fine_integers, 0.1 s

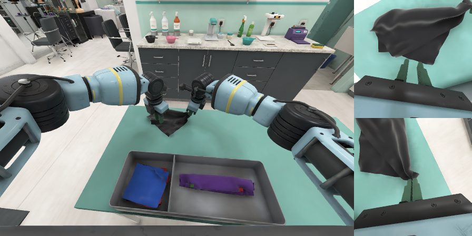R 667 -73 884, 23 15 -96, 91 -38 16, 2. L 615 89 889, 5 -3 -100, -64 -77 -1, 23. Base. Head 0 46. Camera 179 0 1347, 70 0 -72, 0 -100 0
66703,-7301,88412,25666,17438,4313,154,61484,8930,88886,29439,-10658,872,2306,0,0,0,-7,8006

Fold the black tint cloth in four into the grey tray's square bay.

66618,-7612,88414,24990,18473,4244,314,60134,7108,87088,29839,-9636,141,2306,-1,-4,0,-11,8007
